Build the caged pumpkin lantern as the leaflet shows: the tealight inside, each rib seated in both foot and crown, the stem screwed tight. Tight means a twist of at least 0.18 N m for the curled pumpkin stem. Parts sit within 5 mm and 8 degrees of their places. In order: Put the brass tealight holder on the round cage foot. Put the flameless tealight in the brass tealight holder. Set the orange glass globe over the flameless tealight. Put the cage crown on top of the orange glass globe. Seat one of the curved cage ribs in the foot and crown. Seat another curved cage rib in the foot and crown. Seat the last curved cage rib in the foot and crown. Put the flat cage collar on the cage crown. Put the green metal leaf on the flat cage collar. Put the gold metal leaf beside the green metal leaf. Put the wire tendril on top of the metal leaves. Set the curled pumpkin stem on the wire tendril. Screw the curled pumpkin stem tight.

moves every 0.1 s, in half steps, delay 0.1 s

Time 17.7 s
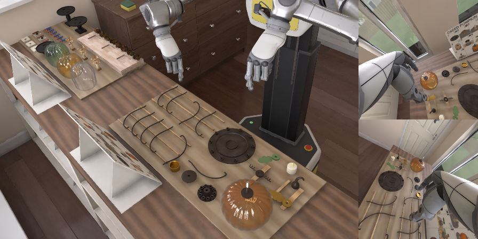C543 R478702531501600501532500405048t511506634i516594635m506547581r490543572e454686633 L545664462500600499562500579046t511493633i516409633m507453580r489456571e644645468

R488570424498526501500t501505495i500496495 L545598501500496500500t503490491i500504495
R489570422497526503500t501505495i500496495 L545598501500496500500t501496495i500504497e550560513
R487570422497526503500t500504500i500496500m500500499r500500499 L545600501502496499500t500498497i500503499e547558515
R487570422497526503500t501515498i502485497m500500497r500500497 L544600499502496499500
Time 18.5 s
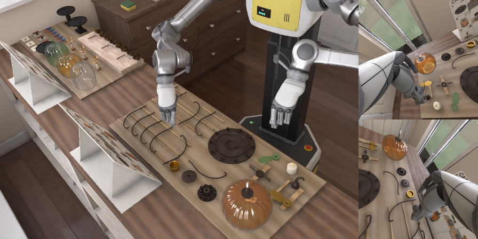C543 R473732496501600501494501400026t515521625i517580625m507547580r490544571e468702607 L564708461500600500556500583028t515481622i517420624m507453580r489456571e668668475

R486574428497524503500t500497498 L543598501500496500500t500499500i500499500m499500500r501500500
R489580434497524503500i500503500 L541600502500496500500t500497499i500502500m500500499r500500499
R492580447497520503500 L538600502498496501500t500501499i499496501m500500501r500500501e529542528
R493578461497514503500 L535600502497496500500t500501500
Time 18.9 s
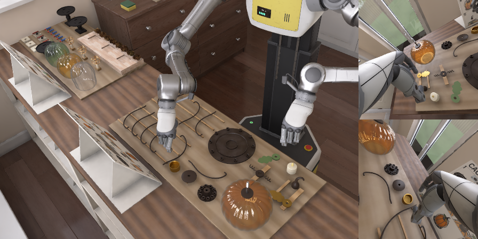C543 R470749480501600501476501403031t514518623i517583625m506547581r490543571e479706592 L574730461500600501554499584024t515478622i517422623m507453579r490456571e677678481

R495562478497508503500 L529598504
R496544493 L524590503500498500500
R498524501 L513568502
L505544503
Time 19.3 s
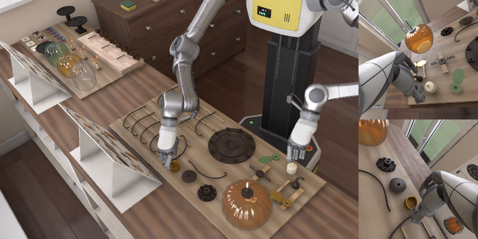C543 R469762473501600501470501405031t514518623i517584624m506547581r490543571e487708585 L580752460500600500552500585026t515479622i517420623m507453580r489456571e682687487

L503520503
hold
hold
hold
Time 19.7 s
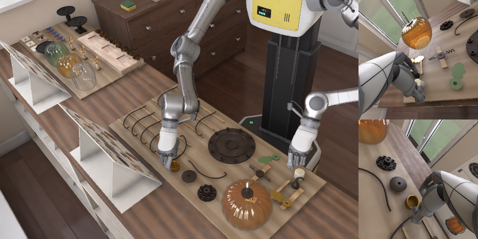C543 R469764473500600500470500405031t514518623i517584624m506547581r490543571e487709586 L581758460500600500552500586026t515479622i517420623m507453580r489456571e682691489

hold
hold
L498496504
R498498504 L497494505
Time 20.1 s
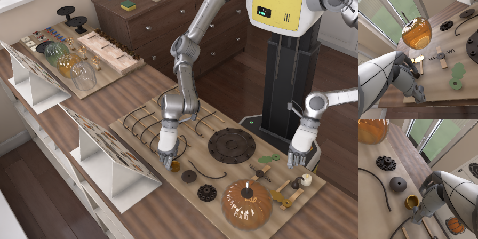C543 R469764473500600500470500405031t514518623i517584624m506547581r490543571e487709586 L581758460500600500552500586026t515479622i517420623m507453580r489456571e682691489

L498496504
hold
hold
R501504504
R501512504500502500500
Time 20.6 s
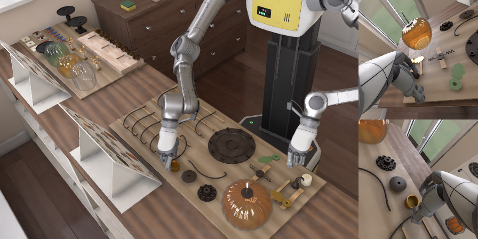C543 R468764473500600500470500405031t514518623i517584624m506547581r490543571e487709586 L581758461500600500552500585026t515479622i517420623m507453580r489456571e682691489

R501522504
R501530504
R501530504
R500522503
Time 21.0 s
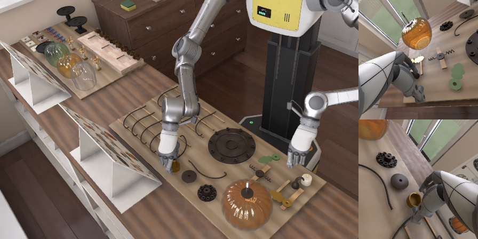C543 R469769474500600500469500405031t514518623i517584624m506547581r490543571e489710585 L581758461500600500552500586026t515479622i517420623m507453580r489456571e682691489

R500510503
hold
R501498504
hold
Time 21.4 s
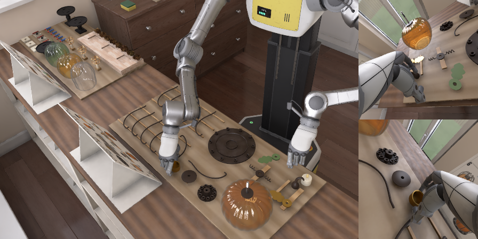C543 R469772474500600500469500405031t514518623i517584624m506547581r490543571e490711585 L581758461500600500552500586026t515479622i517420623m507453580r489456571e682691489

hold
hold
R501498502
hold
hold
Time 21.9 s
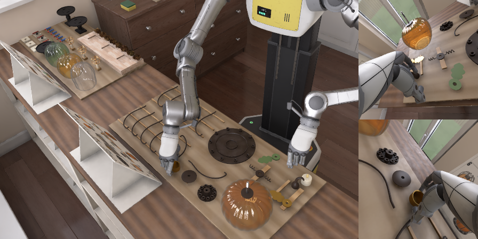C543 R469772474500600500469500405031t514518623i517584624m506547581r490543571e491711585 L581758461500600500552500586026t515479622i517420623m507453580r489456571e682691489

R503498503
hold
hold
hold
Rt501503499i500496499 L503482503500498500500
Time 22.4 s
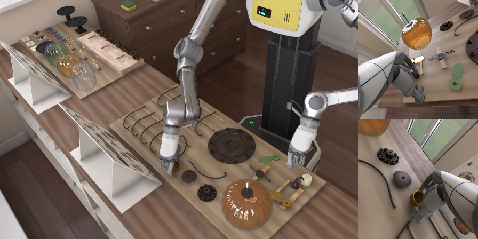C543 R469772474500600500469500405031t514518623i517584624m506547581r490543571e491711585 L581758461500600500552500586026t515479622i517420623m507453580r489456571e682691489

Rt501505499i500495499 L507468499500494500500
L525466492500484500500e510474494
Ri501496500 L544470484500474500500
R500496503498500501500t500497500i501495500 L560478475500466500500
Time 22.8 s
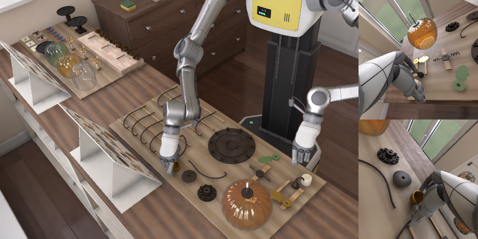C543 R469772474500600500469500405025t515522622i517579623m506547581r490543571e491711585 L585752459500600500544500590026t515479622i517420623m507453580r489456571e684688488

Rt499499500i500498499m500500499 L568490472499460498500
Rt500504499i500495498m500500497r500500498 L557508475499466498500
R500496503t501511498i501492497m500500496r500500497 L541524484499474498500
R500484503t501512498i502491497r500500497 L522532492499486498500
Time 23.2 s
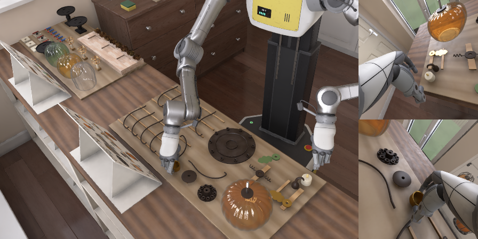C543 R469772474500600499469499405025t515521622i517576623m506547579r490543570e491712585 L598752453500600500520500598026t515479622i517420623m507453580r489456571e690684491

R503466503t501513497i502489497m500500497r500500497 L507530499500494500500
R511448507500494500500t501512497m500500497r500500497 L503518503
R524440513500488500500t501512498i501488497m500500497r500500497
R549446524502476499500t501512498m500500497r500500497
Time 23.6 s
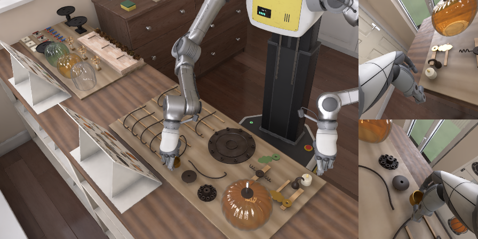C543 R471764474499600499472499404023t515523622i518576623m506547575r490543566e488711587 L600758452500600500515500599026t515479622i517420623m507453580r489456571e690688493

R572464533502464499500t501512498m500500497r500501497e473498530
R583482537502458499500e476500531
R588494539502456499500t501512498m501500497r500501498
R590498539500454497500
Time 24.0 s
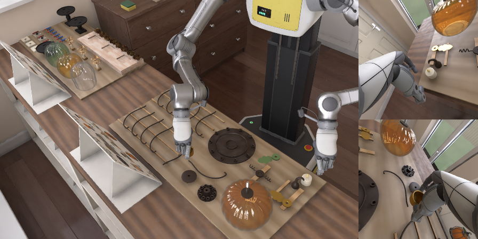C543 R486758481499600499498499400022t515523622i517576623m506547571r490544563e483711594 L600758453500600500515500599026t515479622i517420623m507453580r489456571e690688493

R592500540500454497500t501512498m500501497r499501498
R592500540502454499500
R590500539503454497500
R590502539503454497500t501512497m500501499r500502499
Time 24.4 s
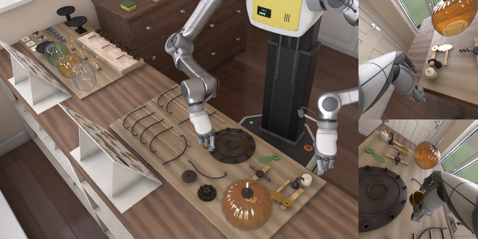C543 R506758489499600499531500405023t515523622i517576623m507548568r489545561e480713599 L600758453500600500515500599026t515479622i517420623m507453580r489456571e690688493

R589508537502456499500
R581520537500460497500
R568532531500466497500
R542536519502480499500t501511498
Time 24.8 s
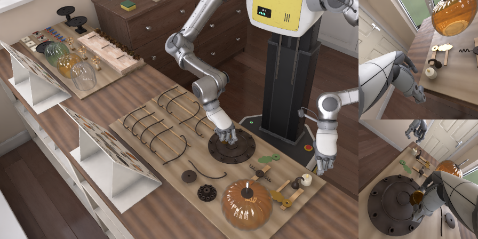C543 R524761497499600499559500419023t515523622i517576623m507549568r489547560e480713600 L600758453500600500515500599026t515479622i517420623m507453580r489456571e690688493

R519534510502490499500
R507520505
hold
hold
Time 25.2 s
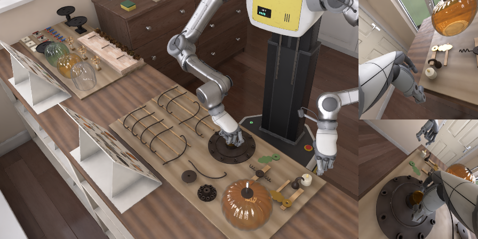C543 R528767498500600500564500423023t515523622i517576623m507549568r489547560e483715599 L600758453500600500515500599026t515479622i517420623m507453580r489456571e690688493

hold
R500502503499502498500 L500498503
R500506503497504497500
R501510504497504497500
R501512504
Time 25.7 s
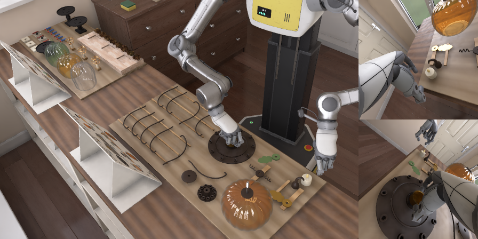C543 R528768498501600499563498422023t515523622i517576623m507549568r489547560e483716600 L600758453500600500515500599026t515479622i517420623m507453580r489456571e690688493

R501512502499502498500
R501508502
hold
R500500503
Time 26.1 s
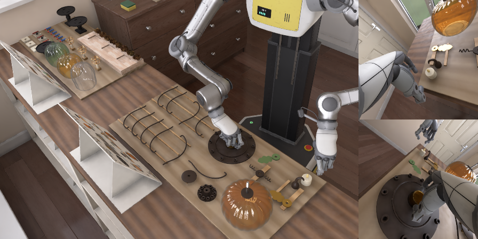C543 R528771498502600498562497421023t515523622i517576623m507549568r489547560e484718601 L600758453500600500515500599026t515479622i517420623m507453580r489456571e690688493

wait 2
R500500503t501509498i501491497 L497482500499498498500e495490491
R500502503t500503499i500497499 L493468498499494498500e488488486
R500500503t500499500i500501500 L479470491500480500500e467510483
L467480483500468500500
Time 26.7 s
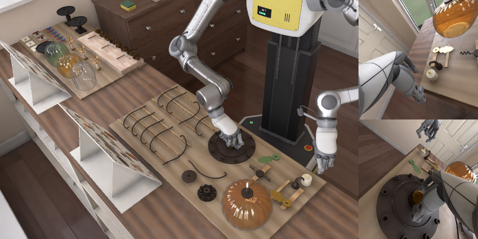C543 R528771498502600498562497421024t515523622i517576623m507549568r489547560e484718601 L599754452500600500513500599026t515479622i517420623m507453580r489456571e689687492

R500498503t500499500 L465494480500466500500
R500494503t500499500i500501500 L469506482499472498500
R500480503t500497500i500502500 L479520491499482498500
R498462504i500503500 L492528499499492498500
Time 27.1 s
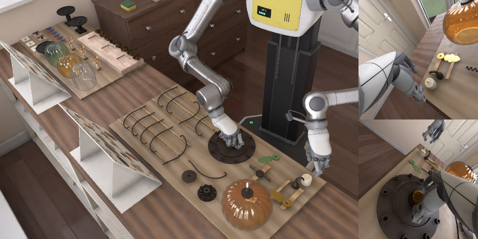C543 R528771498502600499562498421027t515521622i517578623m507549568r489547560e484717601 L592753448500600500490500600026t515479622i517420623m507453580r489456571e678694488

R489446517m500500501 L500518503
R473438536t500500501m500499506r500498505 L500504503500500500500
R455448559t500501500r500497507 L498498504
R438464576t500501500m500500506r500499507
